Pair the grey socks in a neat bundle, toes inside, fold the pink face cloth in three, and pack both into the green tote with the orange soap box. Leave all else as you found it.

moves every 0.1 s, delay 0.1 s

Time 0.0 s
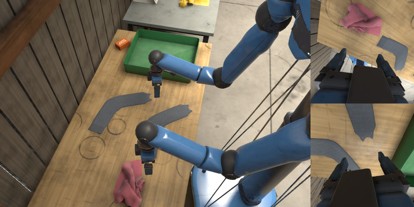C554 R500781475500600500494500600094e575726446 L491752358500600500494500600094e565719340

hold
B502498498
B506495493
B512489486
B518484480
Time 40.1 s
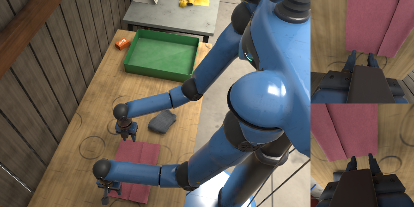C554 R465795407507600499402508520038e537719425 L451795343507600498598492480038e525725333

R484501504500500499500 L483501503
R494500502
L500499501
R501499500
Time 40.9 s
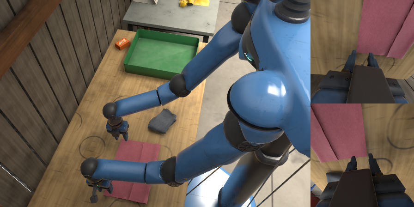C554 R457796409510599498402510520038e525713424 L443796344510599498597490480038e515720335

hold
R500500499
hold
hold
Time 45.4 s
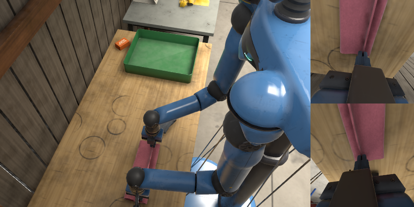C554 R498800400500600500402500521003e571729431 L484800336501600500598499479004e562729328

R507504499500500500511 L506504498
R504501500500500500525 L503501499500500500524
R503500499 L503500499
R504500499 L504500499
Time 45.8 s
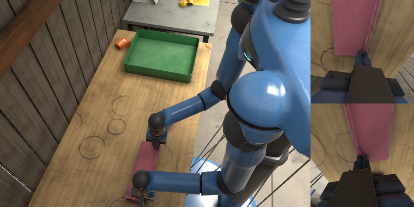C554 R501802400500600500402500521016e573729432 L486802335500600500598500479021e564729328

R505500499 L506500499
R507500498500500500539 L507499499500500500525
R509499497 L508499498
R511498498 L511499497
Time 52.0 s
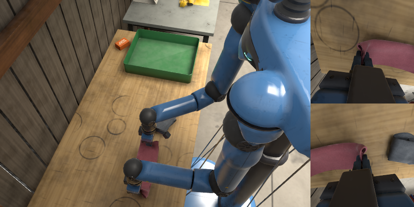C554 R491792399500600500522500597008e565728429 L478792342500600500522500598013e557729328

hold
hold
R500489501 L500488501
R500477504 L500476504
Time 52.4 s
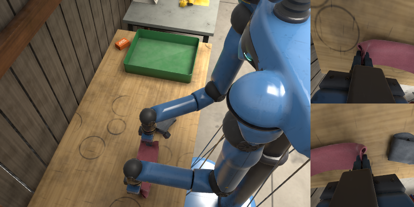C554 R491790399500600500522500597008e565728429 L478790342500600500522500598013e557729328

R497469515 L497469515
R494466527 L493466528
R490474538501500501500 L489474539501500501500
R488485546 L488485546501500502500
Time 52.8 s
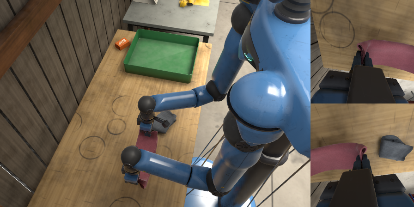C554 R489777407499600500522501597008e566728430 L476777350499600500522501598013e554729329

R488492550501500502500 L487491550501501502500
R487494551501500503500 L487494551501501502500
R488496550502500503500 L487496550502500503500
R488495550502500503500 L487495550502500503500
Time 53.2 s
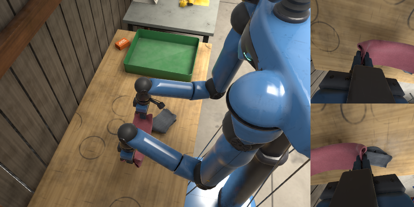C554 R483774429496600500522501597008e565728433 L470774372496600500523501597013e543729334

R488495550502500503500 L488495550501500503500
R487495550502501503500 L487495551501500503500
R487496550 L487495551502500503500
R487496550501500502500 L487495550502501503500
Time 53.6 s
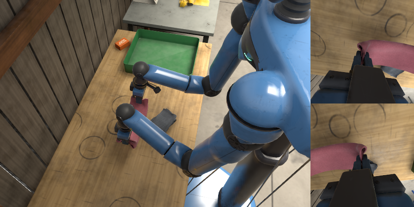C554 R478772451492600502523500597008e561728436 L464772395492600501523501597013e533726344

R487495550501500503500 L486496550501501503500
R488495549502501503500 L487495549501500502500
R491495540502500503500 L490495540501500502500
R494497527 L493497527501500502500
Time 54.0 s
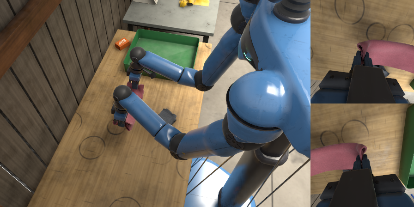C554 R472770473488599502523500597008e554726443 L458770416488599502523501597013e523719358

R497498513 L497498514
R499498503
hold
hold
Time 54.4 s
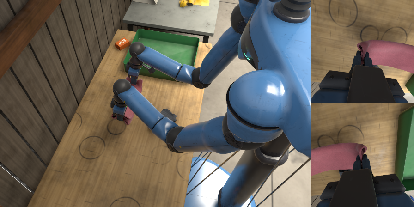C554 R471769478487599503523500597008e551725445 L457769422487599503523500597013e521716363

R500500500
hold
R500500501 L499501500
R499500501
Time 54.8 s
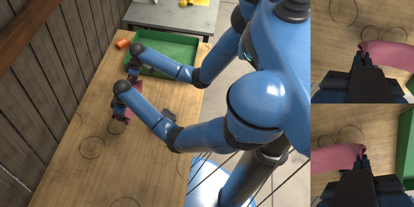C554 R471769478487599503523500597008e551725445 L457769422487599503523500597013e521716363

hold
L500499500
hold
hold
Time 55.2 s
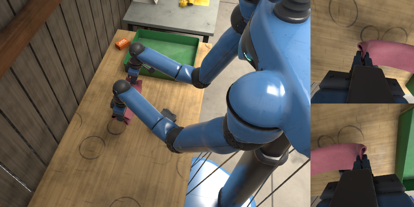C554 R470769478487599503523500597008e551725446 L457769422487599503523500597013e520716363

hold
B500496500
B501490500
B502483500
B502477500
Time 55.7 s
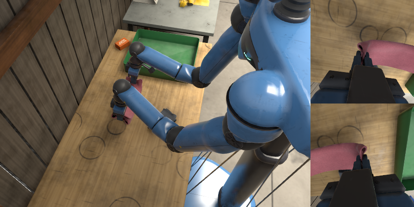C554 R471769480487599503523500597008e551725447 L457769423487599503523500597013e521716365

R501501503 B502471500
B503465500
B504460501
B504455501
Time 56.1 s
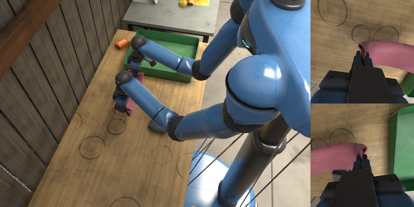C554 R472769493487599503523500597008e553725460 L459769436487599503523500597013e522716377

B504451500
L500500501 B504448500
B505445501
B505442501
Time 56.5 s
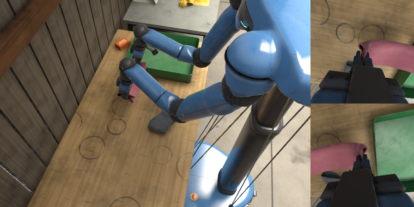C554 R475769514487599503523500597008e555725481 L462769457487599503523500597013e525716398

B505440500
B505440500
B505440500
B505440500
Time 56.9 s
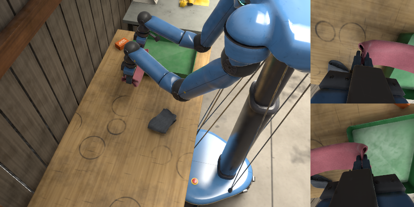C554 R479769540487599503523500597008e559725507 L465769483487599503523500597013e529716425

B505441501
B505444501
B505447500
B504450500
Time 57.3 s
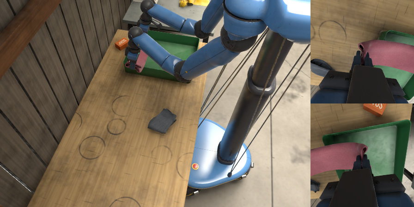C554 R482770566487599503522500597008e562725533 L468769509487599503523500597013e532716450

B504453500
B504458500
B503464500
B502469501
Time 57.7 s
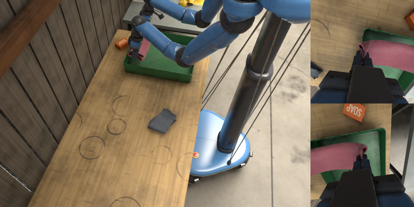C554 R484770587487599503522500597008e565725554 L471769530487599503523501597013e535716471

B502475501
B502481500
B501488500
B501494500
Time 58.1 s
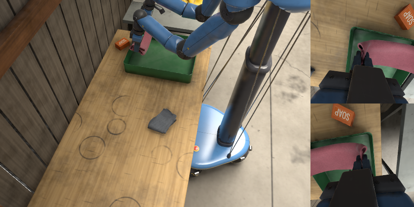C554 R486770599487599503522500597008e566725567 L473769542487599502522501597013e537716484

hold
hold
hold
hold
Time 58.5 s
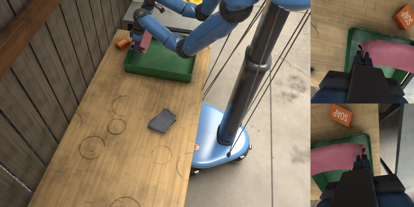C554 R486770599487599503522500597008e566725567 L473769543487599503522500597013e536716484

hold
R503508497 L503508497
R506518492 L505518492
R508529489500501500500 L505529489500501500500
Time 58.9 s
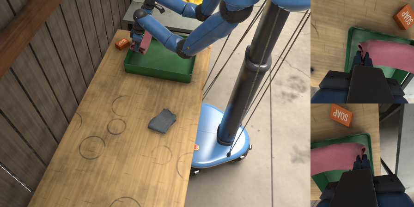C554 R487772598487599503522500597008e568725566 L473772542487599502522501597013e538717483

R507537489 L504537490
R504542493501501500500 L503543494501501500500
R501543499 L501543499501501501500
R501540501500501501500 L500539501
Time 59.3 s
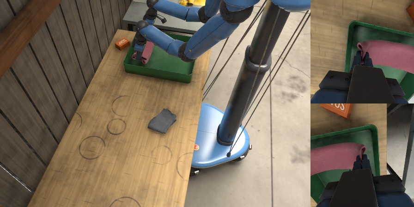C554 R489787595487599503524500597008e571726564 L475787538487599503524500597013e539718481

R500533501 L500532501
R500523500 L501522500
R500513499500500500505 L501513499500500500514
R501505500 L500505499
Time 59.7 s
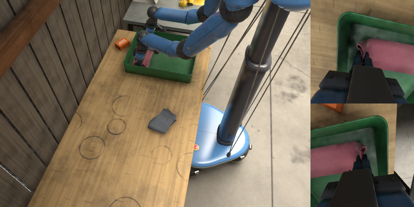C554 R489802595487599503524500597008e570726565 L475801538486599503524500597013e537716483

R502502501500500500518 L500501499
R502501502 L500501498
R501501503 L499501497
R501500504 L499500496500500500497
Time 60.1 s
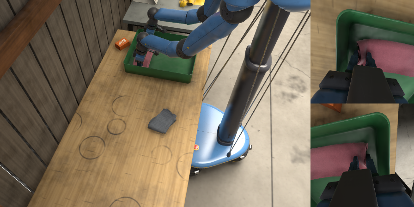C554 R489803596486599503524500597026e569726565 L475803538486599503524500597027e536716484

R501500504 L499500495
R501500503 L499500496500500500509
hold
hold
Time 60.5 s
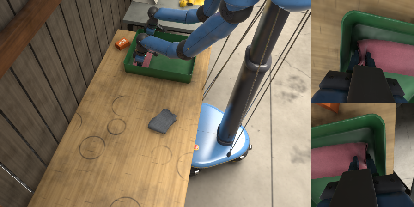C554 R490803597486599503524500597026e569726566 L474803536486599503524500597024e536717482

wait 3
R500500500
hold
hold
R501494503 L500494498
